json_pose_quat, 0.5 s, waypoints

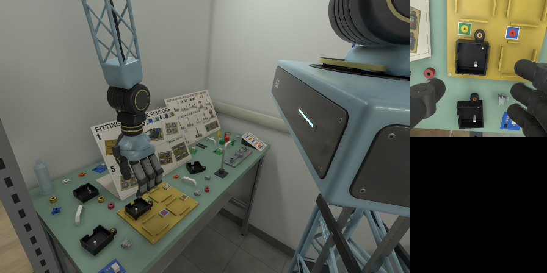R 529 -128 153, -1 0 -100, -91 42 0, 77, tips 0 -51 176, 30 49 178, 0 49 178, -30 49 178. Base. Camera 250 362 584, 12 -89 -43, -98 -17 8
{"arm": {"position": [0.529, -0.128, 0.153], "rotation": [0.003, 0.540, -0.841, -0.001], "gripper": 0.077, "thumb": [0.000, -0.051, 0.176], "index": [0.030, 0.049, 0.178], "middle": [0.000, 0.049, 0.178], "ring": [-0.030, 0.049, 0.178]}, "base": [0.000, 0.000, 0.000]}

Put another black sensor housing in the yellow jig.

{"arm": {"position": [0.504, -0.041, 0.193], "rotation": [-0.015, 0.583, -0.812, -0.023], "gripper": 0.078, "thumb": [0.000, -0.052, 0.176]}}
